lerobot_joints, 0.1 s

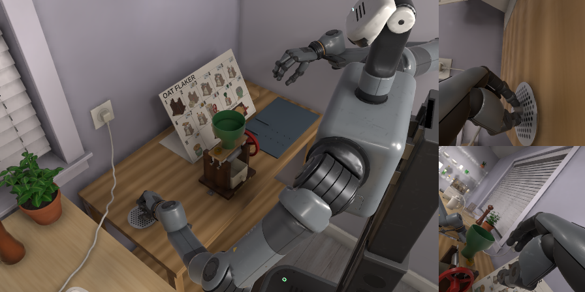R joints -65 62 34 119 -19 56 73, 333 -353 340, 40 50 -77, 48 60 64, 42, tips 17 17 124, 26 76 124, 6 76 125, -13 40 66. L joints 26 41 -63 73 -37 -15 48, 626 154 22, 60 25 -76, -51 85 -13, 0, tips 16 -35 123, 25 -58 125, 6 -44 64, -13 -42 57. Torso joints 755. Base. Camera 57 745 1090, 31 -65 -69, -90 -43 0
{"right_j1.pos": -65.3, "right_j2.pos": 62.4, "right_j3.pos": 33.7, "right_j4.pos": 118.8, "right_j5.pos": -19.3, "right_j6.pos": 55.9, "right_j7.pos": 73.4, "right_grip.pos": 44, "right_thumb_x.pos": 16.8, "right_thumb_y.pos": 17.0, "right_thumb_z.pos": 123.8, "right_index_x.pos": 26.2, "right_index_y.pos": 75.5, "right_index_z.pos": 124.3, "right_middle_x.pos": 5.6, "right_middle_y.pos": 76.3, "right_middle_z.pos": 124.5, "right_ring_x.pos": -13.1, "right_ring_y.pos": 40.4, "right_ring_z.pos": 66.4, "left_j1.pos": 25.9, "left_j2.pos": 40.5, "left_j3.pos": -63.4, "left_j4.pos": 73.4, "left_j5.pos": -36.7, "left_j6.pos": -15.4, "left_j7.pos": 47.9, "left_grip.pos": 0, "left_thumb_x.pos": 15.7, "left_thumb_y.pos": -35.1, "left_thumb_z.pos": 123.5, "left_index_x.pos": 24.5, "left_index_y.pos": -58.3, "left_index_z.pos": 124.8, "left_middle_x.pos": 5.6, "left_middle_y.pos": -44.3, "left_middle_z.pos": 64.3, "left_ring_x.pos": -13.4, "left_ring_y.pos": -41.7, "left_ring_z.pos": 57.0, "t1.pos": 755.0, "forward.pos": 0.0, "left.pos": 0.0, "turn_left.pos": 0.0}

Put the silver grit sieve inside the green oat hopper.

{"right_j1.pos": -65.3, "right_j2.pos": 62.4, "right_j3.pos": 33.7, "right_j4.pos": 118.8, "right_j5.pos": -19.3, "right_j6.pos": 55.9, "right_j7.pos": 73.4, "right_grip.pos": 44, "right_thumb_x.pos": 16.9, "right_thumb_y.pos": 17.1, "right_thumb_z.pos": 123.8, "right_index_x.pos": 26.2, "right_index_y.pos": 75.5, "right_index_z.pos": 124.3, "right_middle_x.pos": 5.6, "right_middle_y.pos": 76.2, "right_middle_z.pos": 124.6, "right_ring_x.pos": -13.3, "right_ring_y.pos": 40.4, "right_ring_z.pos": 66.5, "left_j1.pos": 27.4, "left_j2.pos": 42.6, "left_j3.pos": -65.6, "left_j4.pos": 76.1, "left_j5.pos": -33.7, "left_j6.pos": -17.1, "left_j7.pos": 47.3, "left_grip.pos": 0, "left_thumb_x.pos": 18.8, "left_thumb_y.pos": -51.7, "left_thumb_z.pos": 118.5, "left_index_x.pos": 23.5, "left_index_y.pos": -43.4, "left_index_z.pos": 118.9, "left_middle_x.pos": 5.6, "left_middle_y.pos": -44.2, "left_middle_z.pos": 63.8, "left_ring_x.pos": -13.3, "left_ring_y.pos": -41.5, "left_ring_z.pos": 57.5, "t1.pos": 755.1, "forward.pos": 0.0, "left.pos": 0.0, "turn_left.pos": 0.0}
